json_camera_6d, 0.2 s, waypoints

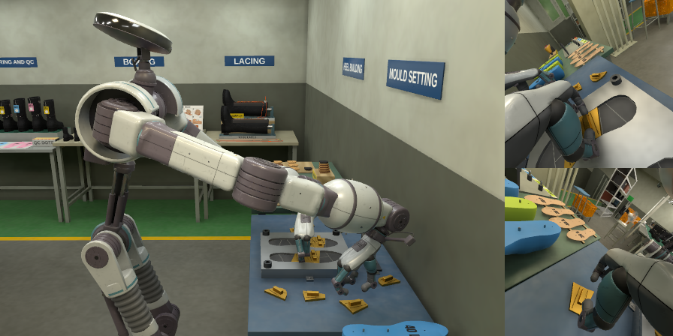R 299 366 1249, 0 97 26, -95 8 -29, 26, tips 24 26 134, 25 90 135, 9 54 93. L 171 315 1484, 0 97 25, 6 -25 97, 20, tips 24 -30 133, 25 -85 135, 9 -56 79. Base. Camera 1547, -1 -97 -26
{"right": {"position": [0.299, 0.366, 1.249], "rotation": [0.301, 0.247, -0.921, -0.954, 0.078, -0.291], "gripper": 0.026, "thumb": [0.024, 0.026, 0.134], "index": [0.025, 0.090, 0.135], "middle": [0.009, 0.054, 0.093]}, "left": {"position": [0.171, 0.315, 1.484], "rotation": [-0.998, -0.013, 0.060, 0.061, -0.246, 0.967], "gripper": 0.020, "thumb": [0.024, -0.030, 0.133], "index": [0.025, -0.085, 0.135], "middle": [0.009, -0.056, 0.079]}, "base": [0.000, 0.000, 0.000]}

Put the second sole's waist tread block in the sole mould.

{"right": {"position": [0.299, 0.366, 1.249], "rotation": [0.301, 0.247, -0.921, -0.954, 0.078, -0.291], "gripper": 0.026, "thumb": [0.024, 0.026, 0.134], "index": [0.025, 0.090, 0.135], "middle": [0.009, 0.054, 0.093]}, "left": {"position": [0.171, 0.313, 1.483], "rotation": [-0.998, -0.012, 0.060, 0.062, -0.246, 0.967], "gripper": 0.028, "thumb": [0.024, -0.023, 0.133], "index": [0.024, -0.092, 0.135], "middle": [0.009, -0.055, 0.084]}, "base": [0.000, 0.000, 0.000]}
